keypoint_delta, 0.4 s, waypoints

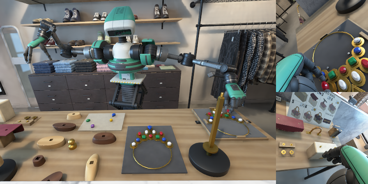R -614 110 845, 0 100 0, -61 0 -79, 96, tips 15 -12 123, 21 106 124, 4 106 125, -13 107 122, -28 104 102. L 474 373 627, -1 100 -1, 2 1 100, 8, tips 16 -30 125, 15 -63 125, 6 -44 67, -10 -41 60, -21 -41 54. Base. Camera 421, -1 38 93, 100 3 0

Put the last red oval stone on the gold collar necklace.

R500500500 L499512500500499492500499508t501494499i500505499m500500500r500500500l500500500
